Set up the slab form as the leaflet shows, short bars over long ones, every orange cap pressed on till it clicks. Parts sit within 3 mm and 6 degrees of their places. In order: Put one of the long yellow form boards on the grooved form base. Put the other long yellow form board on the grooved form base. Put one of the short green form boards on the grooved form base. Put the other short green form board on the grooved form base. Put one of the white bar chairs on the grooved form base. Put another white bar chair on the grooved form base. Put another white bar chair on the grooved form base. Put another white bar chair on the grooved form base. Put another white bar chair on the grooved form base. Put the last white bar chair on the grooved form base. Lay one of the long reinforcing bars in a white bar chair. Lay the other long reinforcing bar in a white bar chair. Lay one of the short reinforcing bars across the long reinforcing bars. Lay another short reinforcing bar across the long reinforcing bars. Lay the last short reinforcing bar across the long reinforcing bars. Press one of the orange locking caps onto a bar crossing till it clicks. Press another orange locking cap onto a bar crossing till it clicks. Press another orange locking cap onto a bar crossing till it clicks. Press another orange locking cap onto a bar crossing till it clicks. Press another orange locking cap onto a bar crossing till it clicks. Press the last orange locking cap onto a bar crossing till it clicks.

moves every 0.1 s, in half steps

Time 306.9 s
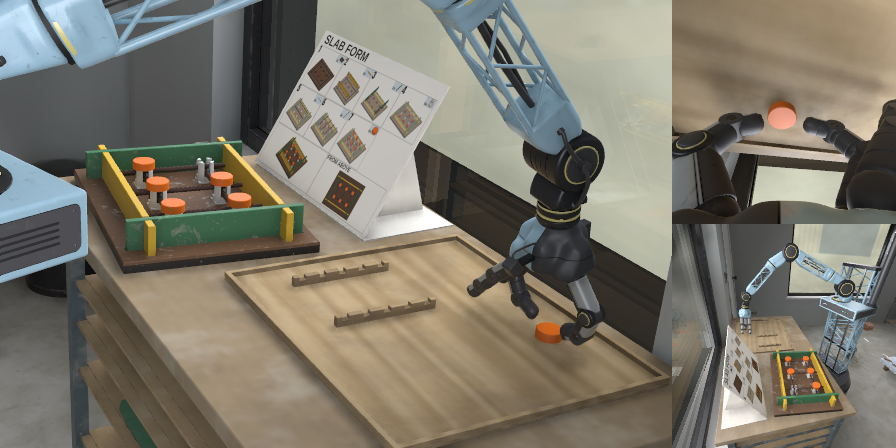C523 R589684603509599512440496580049t500463658i530624657m500534660r470624657e509534556

hold
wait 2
Rt500502500m500498500
R500500500t500505500m500495500
Rm500495500
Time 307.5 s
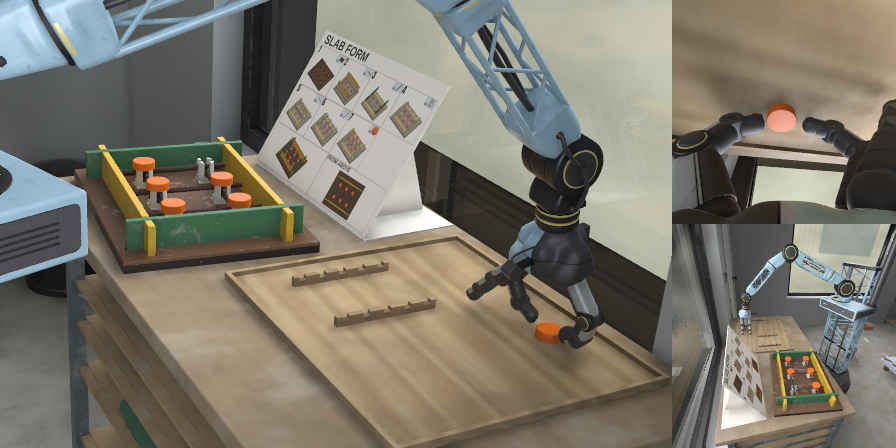C523 R589684603509599512440496580045t500464658i530624657m500533660r470624657e510534556

Rm500495500
Rt500504499m500495500
Rt500506499m500495500
Rm500495500
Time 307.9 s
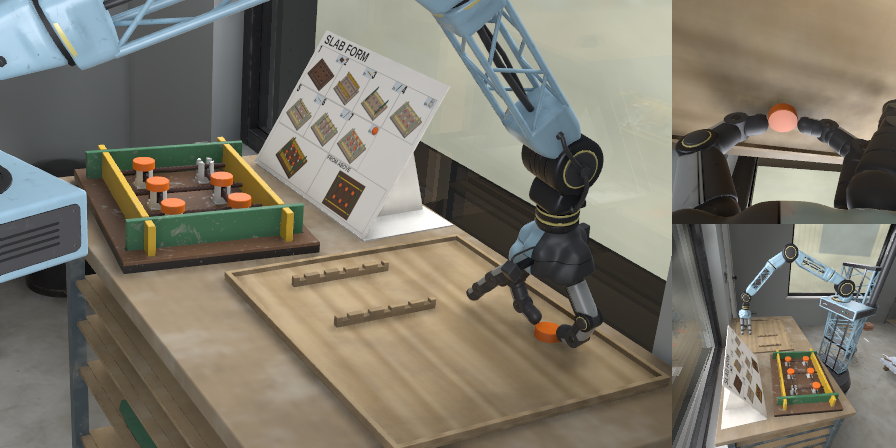C523 R589684603509599512440496580034t500469658i530624657m500527660r470624657e510534556

Rt500499500m500499500
Rt500501499i500498502m500494498r500498502
Rt500502498i500496503r500496503
Rt500503499i500495504r500495504
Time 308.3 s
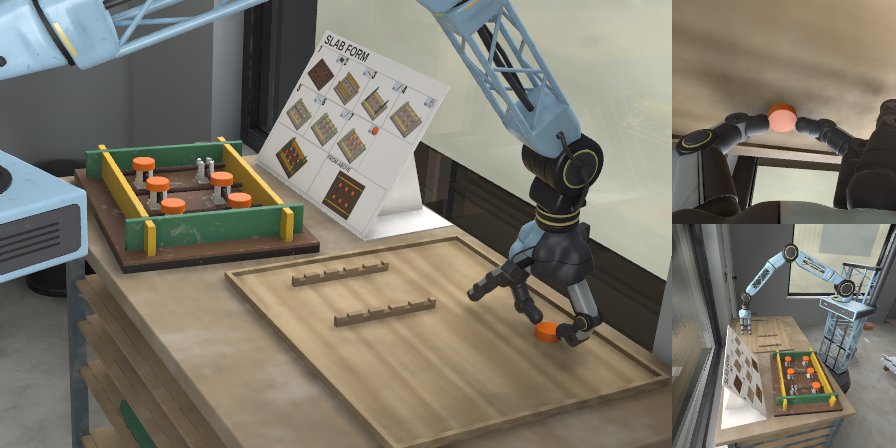C523 R589684603509599512440496580032t500470658i530621660m500525660r470621660e510534556

Ri500496503r500496503
Rt500503499i500498502r500498502
R500498500
R500480500
R500456500t500504499i500499501m500495498r500499501
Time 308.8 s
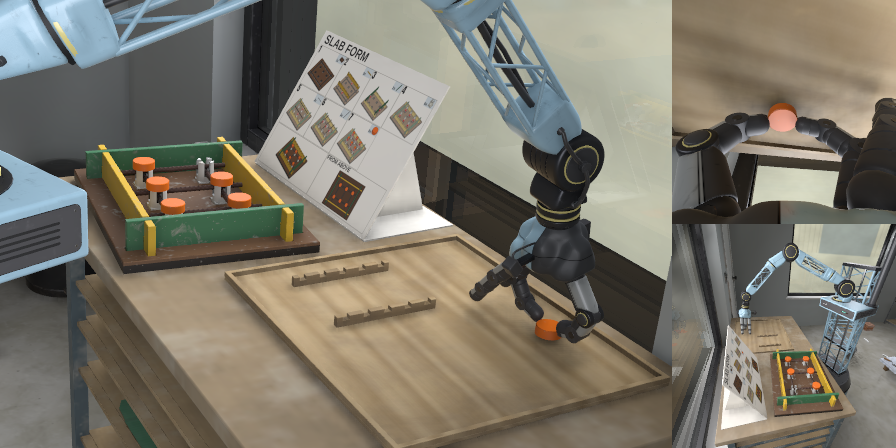C523 R589681603509599512440496580032t500470658i530619662m500525660r470619662e509533556

R497432500i500499501m500494498r500498501e477454501
R491422506t500505498m500493497r500498502
R469434529
R443454553t500506498i500500499m500491497r500498502
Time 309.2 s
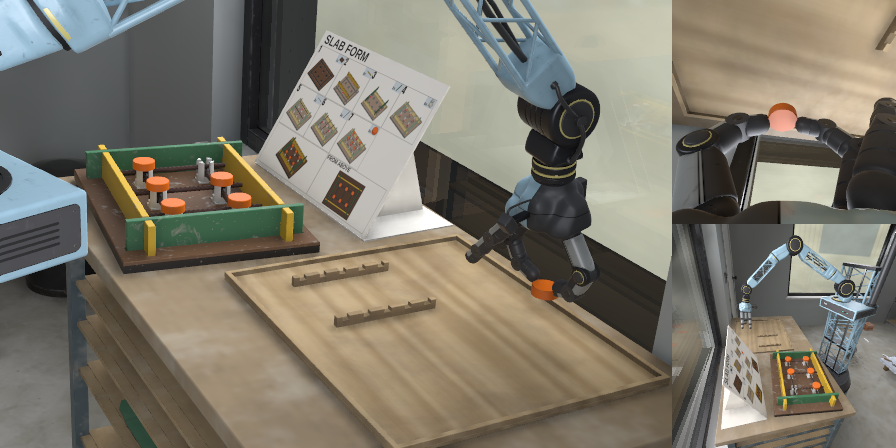C523 R584667607510599513440496580032t500470658i530618663m500525660r470617663e503522556

R427476571t500507498m500490496r500501499
R423490577498500499500i500499501m500489496
R420498578t500508497i500496503m500488495
R420496578m500487494r500499501
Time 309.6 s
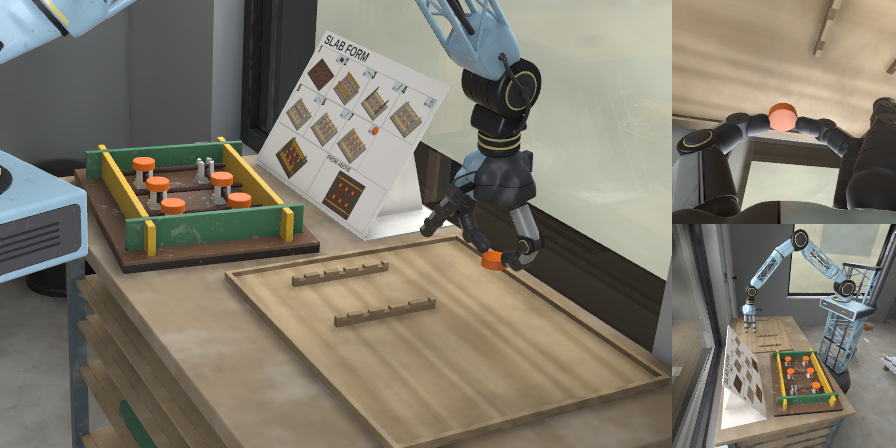C523 R567665624510599512440497580031t500470658i530615665m500525660r470618662e495514567

R418496577499498502500t500509496i500498501r500497502
R418494577i500498501m500486494r500497502
R418496577t500510496m500485493r500499501
R418496577t500510495i500498502r500497502
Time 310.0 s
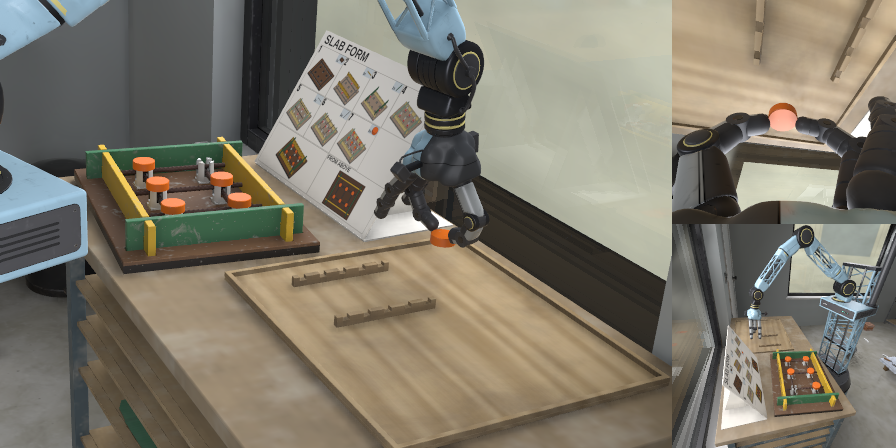C523 R550664640510599511439497579031t500470659i530612666m500525660r470616664e486509578

R420496578500500500500t500511495i500498502m500483492r500497502
R418496577r500499501e447486563
R419496575m500482491r500498501e445488564
R418496577498500499500t500512494m500481491r500498501e446492558
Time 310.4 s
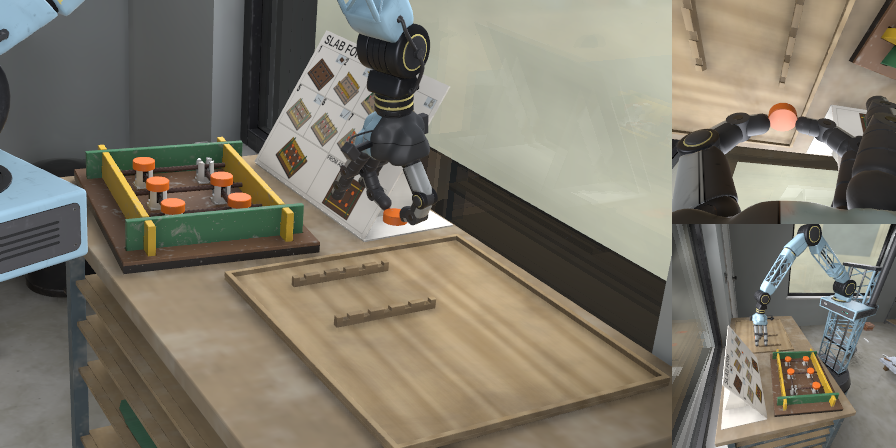C523 R532663656510599511439497579031t500470659i530611668m500525660r470612667e475506591

R418496577m500481490r500499500
R420494578t500513494i500499500m500480490r500497502
R421496576
R419496575t500514493i500498501m500479489r500496503
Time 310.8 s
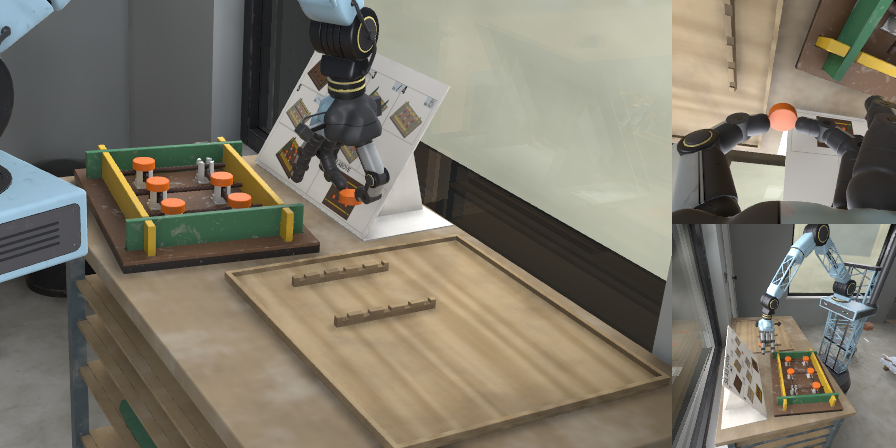C523 R514662673511599510439498580031t500470659i530609668m500525660r470609669e464506603

R418496577i500497502m500478489r500497502
R418496577
R419496575t500515492i500497502m500477487
R419496575501500498500
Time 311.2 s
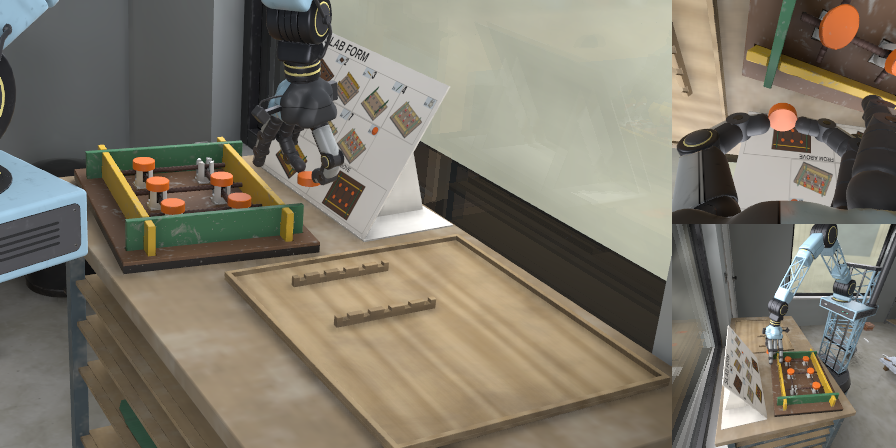C523 R497661690511599510439498580031t500470659i530606671m500525660r470607670e452507612

R419494575t500516492i500498501m500475487r500498501e436510548
R418494577e437514546
R418496577t500517491i500498501m500474485r500498501e444516544
R419496575498500499500t500518491i500498501m500473485r500497501e448520542
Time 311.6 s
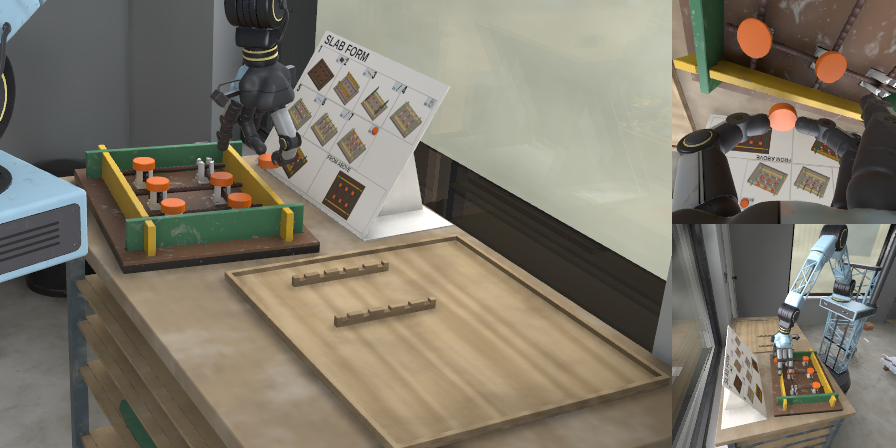C523 R479660706511599510439499580031t500470659i530604672m500524661r470605671e439510622

R419496575e448522539
R421496576t500519490i500498501m500472484r500498501
R421496576
R420496573t500520489i500498501m500471483r500498501
